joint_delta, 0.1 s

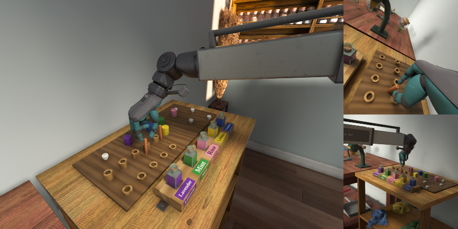R joints -1 82 234 36 -67 -73, 790 122 79, 0 1 -100, 43 90 0, 7, tips 15 28 122, 16 63 122, 6 36 86, -9 31 78, -18 32 70. Torso joints 684. Camera 498 428 367, 47 -75 -46, -85 -52 -2

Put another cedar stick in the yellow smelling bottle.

R500493501502506495497t499504500i499502500m500500500r500500499l500500500
